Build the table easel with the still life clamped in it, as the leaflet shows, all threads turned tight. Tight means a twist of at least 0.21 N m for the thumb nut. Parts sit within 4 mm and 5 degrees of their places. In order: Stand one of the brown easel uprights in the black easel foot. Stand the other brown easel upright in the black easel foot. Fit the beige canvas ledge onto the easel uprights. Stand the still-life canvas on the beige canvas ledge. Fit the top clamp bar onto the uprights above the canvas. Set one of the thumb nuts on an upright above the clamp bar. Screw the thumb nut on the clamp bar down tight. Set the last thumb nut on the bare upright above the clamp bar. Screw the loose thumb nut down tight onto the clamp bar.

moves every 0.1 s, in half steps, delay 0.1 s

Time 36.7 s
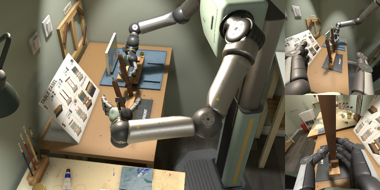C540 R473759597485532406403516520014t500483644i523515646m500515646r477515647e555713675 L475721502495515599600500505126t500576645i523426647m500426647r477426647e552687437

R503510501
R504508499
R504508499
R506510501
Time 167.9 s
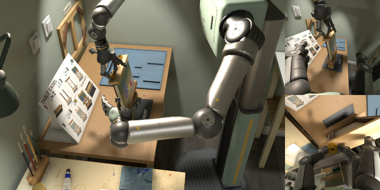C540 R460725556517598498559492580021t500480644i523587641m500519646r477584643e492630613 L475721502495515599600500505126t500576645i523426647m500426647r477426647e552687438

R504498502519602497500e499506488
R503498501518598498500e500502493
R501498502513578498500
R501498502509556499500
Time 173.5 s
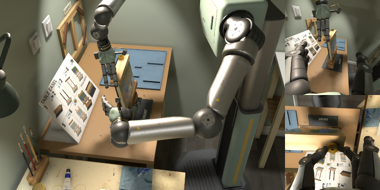C540 R462725555517599497495498400021t500480644i523587642m500519646r477584643e492629615 L476721502495515599600500505126t500576645i523426647m500426647r477426647e552687437

R499502503
hold
hold
hold
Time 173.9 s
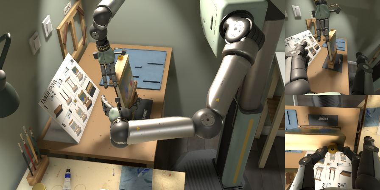C540 R461725556517599497495498400021t500480644i523587642m500519646r477584643e492630614 L475721502495515599600500505126t500576645i523426647m500426647r477426647e552687438

Rt500514495m500477491r500502499
R504504502t500501500m500499500r500501500
Rt500499500m500501500
hold
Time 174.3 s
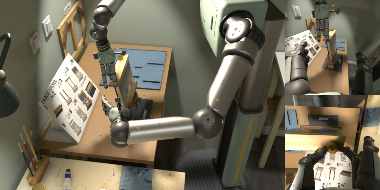C540 R461725556517599497495498400024t500479645i523587642m500520646r477584643e492630614 L475721502495515599600500505126t500576645i523426647m500426647r477426647e552687438

Rt500499500r500499500
R504500502i500501499m500501500r500501500
Rt500495500i500504498m500505500r500503498
R504496502t500490500i500509494m500510500r500511493
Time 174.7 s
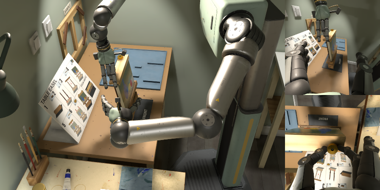C540 R461725555517599497495498400026t500477645i523587641m500521646r477584643e492630614 L475721502495515599600500505126t500576645i523426647m500426647r477426647e552687438

R501478504t500485500i500510493m500515500r500512492
R496456505t500485500i500508494m500514500r500510493
R492438506t500487500i500506495m500511500r500506495e514452488
R494428513499500503500t500490500i500504496m500509500r500505496e516442492
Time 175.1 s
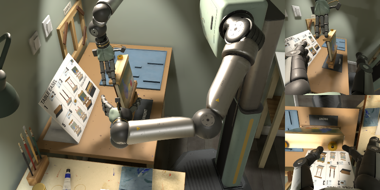C540 R461720556517599497495498400055t500463645i523597634m500536646r477596635e493627615 L475721502495515599600500505126t500576645i523426647m500426647r477426647e552687438

R508434541500500507500i500504497e515446538
R523448571502500513500
R537466596500500519500r500504496
R543482606502500521500i500504496
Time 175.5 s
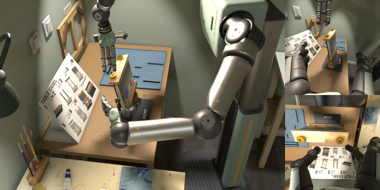C540 R463707566509600498495498400069t500456645i523599633m500543646r477600632e497615624 L475721501495515599600500505126t500576645i523426647m500426647r477426647e552687437

R544488607503500522500i500504496r500503497
R547488603503500522500e542484607
R548486605503500522500i500502498e553486609
R548486602502500521500e557496604
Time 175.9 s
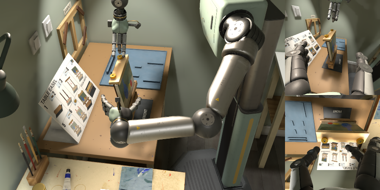C540 R471704589491600499495498400069t500456645i523599633m500543646r477599632e504611652 L475721502495515599600500505126t500576645i523426647m500426647r477426647e552687438

R548488605503500522500r500504496e564506604
R544488603503500522500e568514599
R541490595503500519500i500503498e568522589
R536490584504500517500e565526577
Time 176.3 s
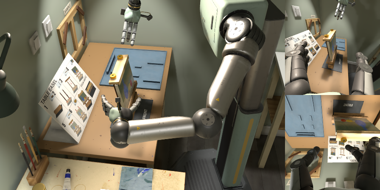C540 R480701611474597500495499400070t500456645i523597634m500543646r477600632e519612675 L475721502495515599600500505126t500576645i523426647m500426647r477426647e552687438

R529492562502500513500i500504496e556528559
R520494542501500509500i500504497
R513498523
hold
